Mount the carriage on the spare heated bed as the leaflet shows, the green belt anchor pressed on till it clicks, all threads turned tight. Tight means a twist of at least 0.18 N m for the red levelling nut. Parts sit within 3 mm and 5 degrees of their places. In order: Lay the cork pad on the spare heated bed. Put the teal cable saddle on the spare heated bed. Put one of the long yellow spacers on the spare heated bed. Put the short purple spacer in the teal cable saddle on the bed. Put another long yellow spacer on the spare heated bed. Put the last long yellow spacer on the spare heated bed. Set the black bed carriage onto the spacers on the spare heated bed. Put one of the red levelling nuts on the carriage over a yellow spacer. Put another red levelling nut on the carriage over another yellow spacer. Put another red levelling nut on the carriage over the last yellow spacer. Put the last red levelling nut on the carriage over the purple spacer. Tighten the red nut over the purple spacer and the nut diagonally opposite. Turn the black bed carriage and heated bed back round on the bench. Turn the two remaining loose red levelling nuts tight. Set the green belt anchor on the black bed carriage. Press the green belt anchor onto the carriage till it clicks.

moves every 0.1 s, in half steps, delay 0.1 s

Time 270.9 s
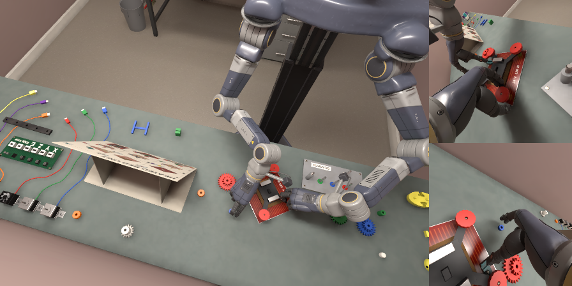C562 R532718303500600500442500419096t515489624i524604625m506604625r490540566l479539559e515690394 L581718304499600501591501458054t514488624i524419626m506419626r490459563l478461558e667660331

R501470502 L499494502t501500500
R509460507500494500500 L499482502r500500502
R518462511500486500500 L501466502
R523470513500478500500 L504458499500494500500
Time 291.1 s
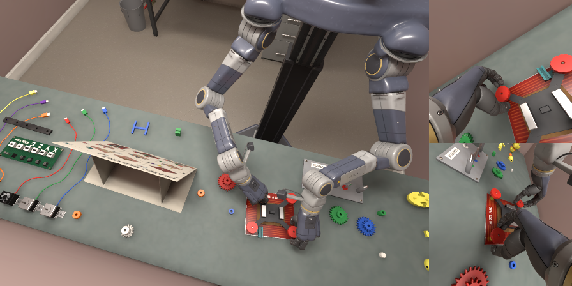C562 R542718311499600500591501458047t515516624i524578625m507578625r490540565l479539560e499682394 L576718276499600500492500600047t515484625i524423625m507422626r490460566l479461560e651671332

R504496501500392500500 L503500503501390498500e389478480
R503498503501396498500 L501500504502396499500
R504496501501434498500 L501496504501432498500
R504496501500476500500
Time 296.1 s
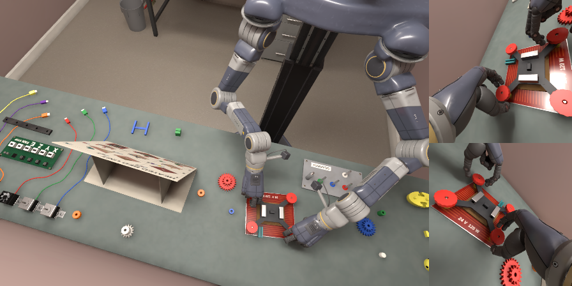C562 R542718311500600500507500400047t516516625i524577626m506578625r490541560l478541554e512693405 L577718277500600500584500555047t515484624i524422625m506422625r490459563l479461558e665662331

R499498504500414500500r501498504 L500498500498412499500r500500502
R499500502500408500500 L500498500499406498500r500501501
R499500502500400500500r500500502l500500501 L502500501501400498500r500501501e427522492
R499500502501394498500 L502500501501394498500
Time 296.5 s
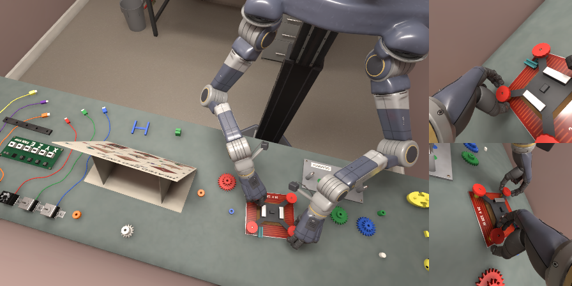C562 R542718311499600500566501425047t516516625i524578625m506578625r491539564l479539559e501686400 L577718277499600500533500595047t515484624i524422625m506422625r490459565l478461559e657673336

R499498502501392498500 L502500501501390498500e398496478
R502496501500392500500r499501501 L501500502501390498500
R504496501500392500500 L501500502501392498500
R503496503501408498500r500501501 L501500504501408496500
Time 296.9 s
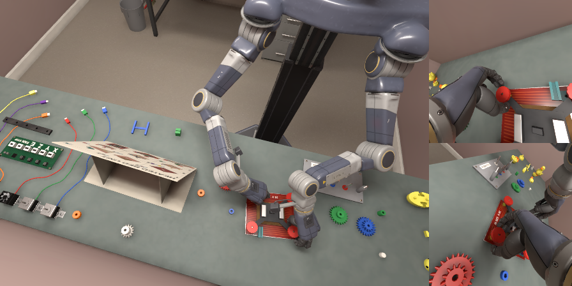C562 R542718311499600500600501506047t516516625i524578625m506578625r490540565l478539559e498669376 L577718276499600500445499584047t515484624i524422625m506422625r490460566l478461559e631672332

R503496503501452498500 L500498506501450498500
R501498502500486500500 Le485488494
L503498505
hold
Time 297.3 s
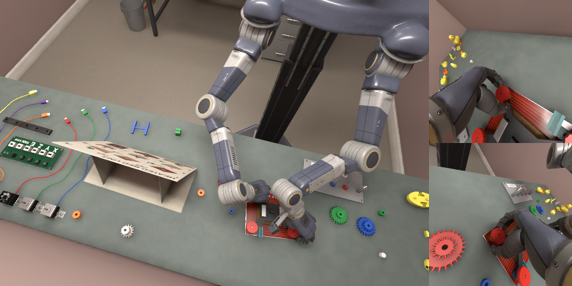C562 R542718311500600500593499538047t516516625i524578625m506578625r490540566l478539559e501666371 L576718277499600500421500562047t515484624i524422625m506422625r490460566l478461559e625670331

R501500502t499505500i500495500m500496501 Lt500495500i500505500m500505500
R503502503500502500500 L502500501501502498500
R503502505499504502500t500505500i500495500m500495500 L502498501t500495500i500505500m500505500
R501500504499504502500t500504500i500495500m500494500 L502498501500504500500t500501500i500505500m500505500
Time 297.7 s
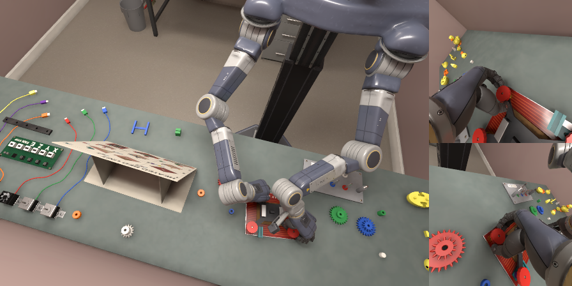C562 R542718311500600500593500537040t515519625i524574625m506575626r490540566l478539559e501666371 L577718276500600500422500562040t515481624i524426625m506426625r490460566l478461559e625669331

R501498502500504500500t500500499i499500500m500499500 Li500505500
Rt501506499i499498500m500497499r500500499 L502498501500504500500t500497500i500501500m500501500
R499500502498506499500t502514498i499495499m500495498r500500497l501501498 L499498502500508500500t501488498i500503499m500502499r500500498l501500499
R501498502498516499500t502519496i499492498m500492497 L501498504500516500500t501482496i499506498m500504498r500500497l501500497
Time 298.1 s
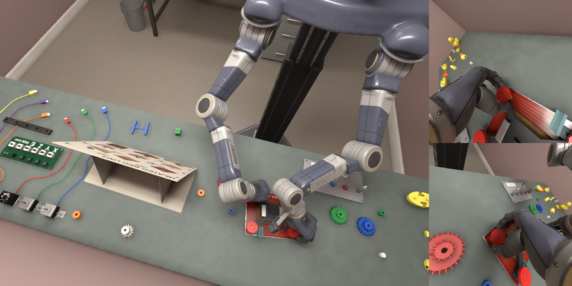C562 R542718311500600500594500535038t515520624i523573625m506573626r490540566l478539559e501666372 L577718276500600500423500564038t515482625i524429626m506429625r490460566l478461559e625670331

R501498502500536500500t502517496r500500497l501501497 L501498502500536500500t501482496i499508498m500507498r500500497
R501500502500570500500t502518496i499491498m500491497r500500497e476536558 L502498501499570502500t500482496i499510498m500508498r500500497l501500497
R501500502500596500500r500500497l500500498 L504498501499594502500r500500497e594518512
R501498504500604500500t501517496r500500497l500500498 L503498503500604500500r500500497l500500498
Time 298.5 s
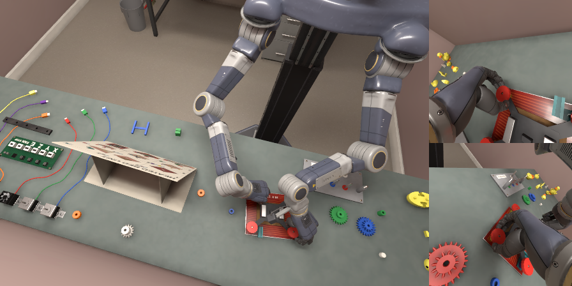C562 R542718311500600500600500505035t515522624i523572625m506572625r490540562l479540556e498672380 L577718276500600500446500584035t515479624i524429625m506429625r490460562l479461556e634672332

R501498502500606500500 L503498503500606500500r500500497l500500498e595504518
R501500502500606500500t502517496m500490497r500501497l500501498 L501498502500606500500
R501498502500604500500 L501498502499604502500r500499498l500499498e576478504
R499498502500596500500 L502498501499596502500
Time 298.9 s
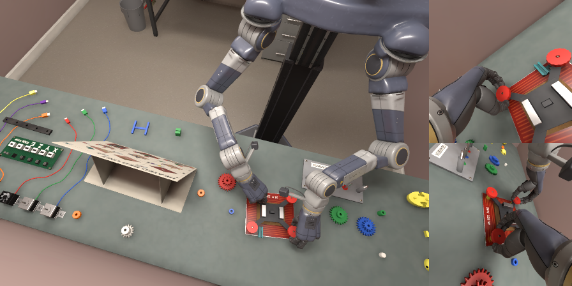C562 R542718311500600500573500432035t514522624i524572625m506573625r490541559l479541553e499684398 L577718276501600500523500597035t515479624i524429625m507429625r490460559l479461554e654674336

R500498500500588500500r499501498l500501498 L504500501502588501500
R499498502500582500500 L502500501502582501500r499499499l500499499
R499498502499580502500 L502498501499580502500
R499498502499580502500 L502498499499580502500
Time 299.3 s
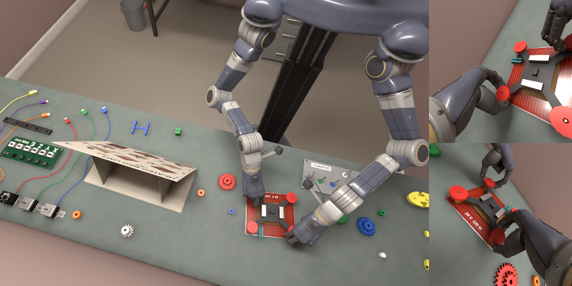C562 R542718311501600500514500401035t514522624i524572625m507573625r490542556l478542551e510692405 L577718277501600500579499561035t515479624i524429625m507429625r490459557l479459552e664666333

R499498502500582500500 L502500499502582501500r500499499l500499499
R499498502500584500500 L502498499502584501500
R498498501499588502500e518482434 L502498501500588500500
R498498501499594502500 L502500501500592500500
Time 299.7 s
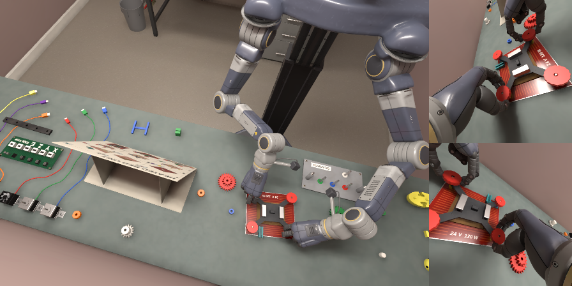C562 R543718311501600500454500411035t515522624i524572625m507572625r490542556l478542551e517693399 L577718277500600500600500503035t516479624i524429625m507429625r490458556l478458551e658662328

R498498501500578500500 L500498500500578500500
R499498502500540500500 L500496500502540501500
hold
hold
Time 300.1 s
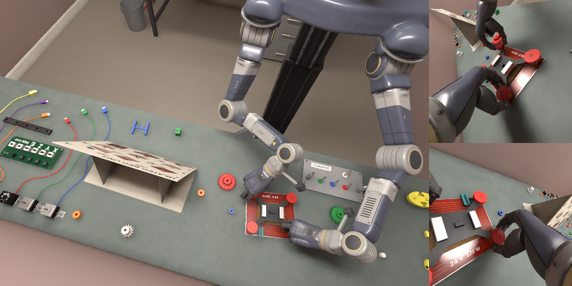C562 R543718311500600500415500447035t515522624i524572625m507572625r490542556l478542551e522689388 L577718276499600500588500453035t516478624i524428626m507428625r490458556l478458551e643656322

R499498504500498500500t501514497i499493499m499493498r500501500 L501498502t500487498i499508499m499507498r500499500
R499498504500496500500t500505499i500497499m500497499 L501498502500496500500t500495499i499503499m500503499
R498496501500488500500t500499500i500501500m500501500r500499500 L501498502500488500500t500501500i500499500m500499500r500501500
R498496499500476500500t499498500i500502500m500502500r500499500 L501498502501476498500t500502500i500498500m500498500r500501500e525506507
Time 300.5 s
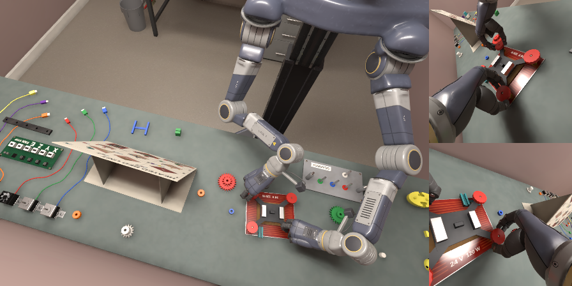C562 R542718311500600500416500445037t516521624i524572625m506572625r490542556l478542551e521689388 L577718276499600500589501455036t515479624i524428626m507427625r490457556l478458551e644657322

R500498500500444500500t499498500i500503500m500504500 L501500502499444498500t500503500i500497500m500497500
R499500502500414500500t499497500i500504500m500505500e466518563 L501500502499414498500t500504500i500496500m500497500e582530533
R499498504500404500500 L501498504500404500500i500496500m500497500r500502502l500501501
R501498504500406500500 L498496506499408502500i499498500r500501506l501502505e549536541
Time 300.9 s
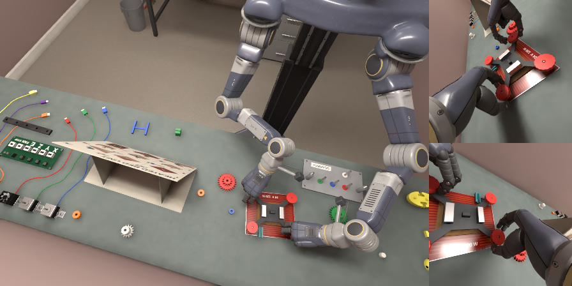C562 R542718311500600501451500413045t516517625i524576625m506577625r490541556l478542551e516693400 L578718276502600500600498502044t515483624i524423626m507423626r490459556l478458551e660662329

R499498502498410499500r500499504l500499501 L494498507499412502500r500501505l500502504e517560550
R500498500499412498500r500499503l501498505 L495498503499412502500l501501506e490570551
R499500502501412498500i500501500r500499507l500498504 L500498500500412500500r500500502
R498500501500410500500l501498504 L500498500500410500500i500501500r500500502l501501503
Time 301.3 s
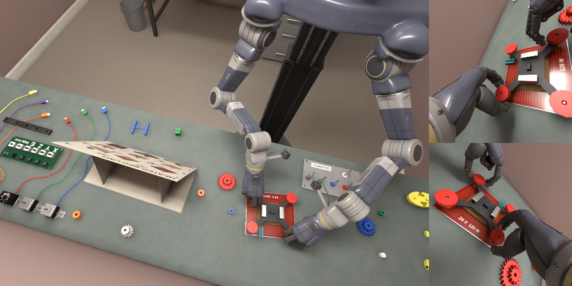C562 R543718311500600500509500400047t515516625i524577625m506578625r490540559l478541553e511692405 L577718277500600500582500557047t515484624i523422626m507422626r490460562l478460556e661672337

R499498502500408500500r500499503l501498503 L500500500500406500500r500500502l500500502
R499498502501404498500r500500502 L501500502501402498500r500500502l500500501
R499500502501396498500r500500502l500500502 L501500502501396498500r500500502
R499498502501392498500 L502502501501392498500r500500502e411494475
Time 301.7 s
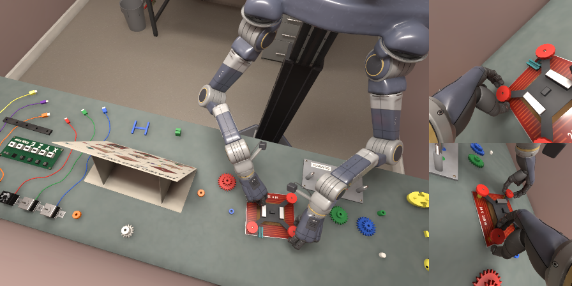C562 R542718311499600500571501430047t515516625i524578625m506578625r490539564l479538557e500685398 L577718277499600500526500597047t515484624i523422626m507422626r490460564l479461559e652680341

R502498501501392498500r500501501 L501502502501390498500
R502498501498392499500l500501501 L501500502501390498500
R502496501498394499500 L501500504503392497500e393460474
R502496501500426500500 L500498506501424496500
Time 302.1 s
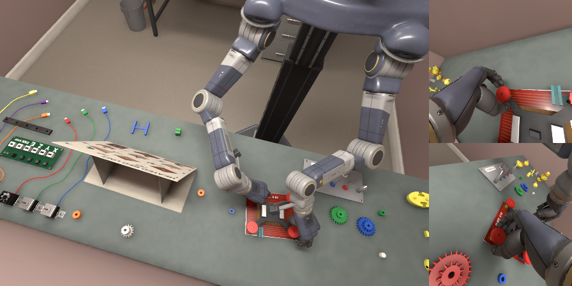C562 R542718311499600500600501504047t515516625i524578625m506578625r490540566l479539559e497671380 L577718276499600499447500585047t515484624i523422626m507422626r490460566l479461559e633677337

R503496503500468500500 L500496506501468498500
hold
R501498504
Rt500502500i500499500m500498500 Lt500499500i500502500m500502500
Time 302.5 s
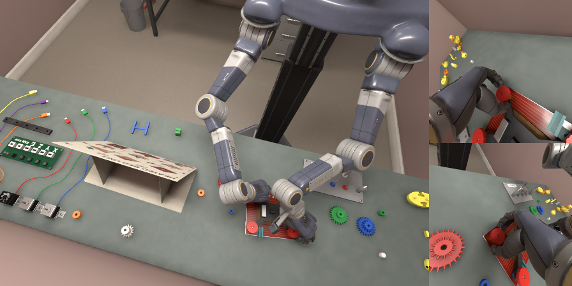C562 R542718311500600500593500538047t515516625i524578625m506578625r490540566l478539559e501665371 L577718276500600500421500561047t515484624i523422626m507422626r490460566l479461559e623673334

R499502502500502500500t500505500i500495500m500495500 L500502500500502500500t500495500i500506500m500505500
R501502502m500495500 Lm500505500
R501500502500504500500t500505500i500495500m500495500 L501500502500504500500t500496500i500506500m500506500
Rt500504500i500495500m500499500 Lt500501500i500501500m500506500
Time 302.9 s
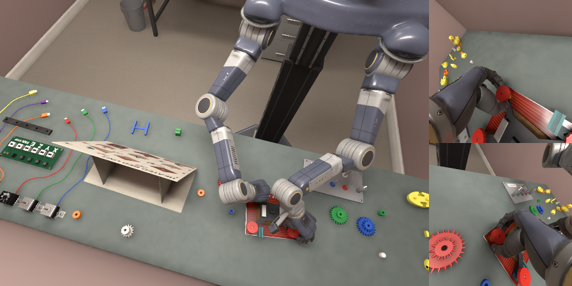C562 R542718311500600500593500537039t515520625i524574625m506574625r490540566l478539559e501666371 L577718276500600500422500562038t515480624i524427626m506427626r490460566l479461559e623673334

R501500502500504500500t500501500i499500500m500499500 L501500502500504500500t500497499i500503499m500502499
R501500502500504500500t500508498i499497499m500496498r500500499l501500499 Lt500489498i499506498m500504498r500499498l500500498
R499498502500510500500t501513497i499495499m500494498r500500497l501500497 L499498504500510500500t501483497i499509498m499506497r500500497
R499498502500520500500e487506515 L501498504500520500500t501483497m499507498r500500497l501500497
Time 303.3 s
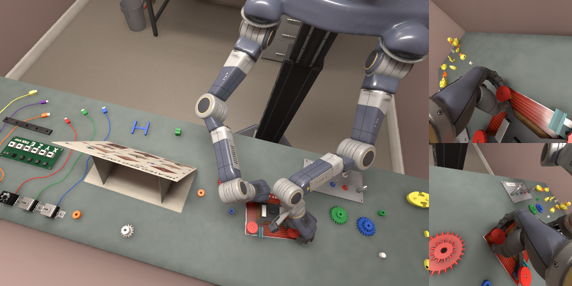C562 R542718311500600500594500534037t515521624i524572625m506573625r490540565l479539559e500667372 L577718276500600500424500565036t516479624i524428625m507428625r490460565l479461558e624674335

R501498502500548500500t501512498i499494499m500493499r500500497l501500497 L501498502500550500500t500484497i499510498m500508498r500500497
R501500504499582502500i499493499r500500497 L501498502500584500500r500500497l501499498e579524514
R499500504498602501500t501512498l500500498 L501498502500600500500r500500497l500500498
R499500502498606499500t502514497i499493499m499492498r500500497l500500498 L501500502500604500500r500500497l500500498
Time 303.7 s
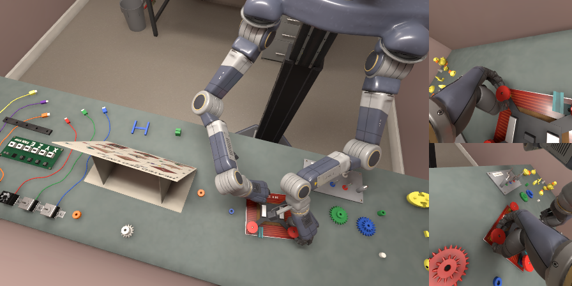C562 R542718311499600500600501498036t515522624i524572625m507573625r490540562l479539556e496672381 L577718276500600500453500588035t516479624i524429625m506428625r490460562l479460556e634677336

R499500502500606500500t502516496i499492498m499491497l500500498 L501500502500606500500e587508522
R499500502500606500500i499491498r500501497l500501498 L501498502499606502500r500499497l500499498
R502498501500602500500l500501498 L501498502499602502500
R502498501500596500500 L502498501500596500500e552468485
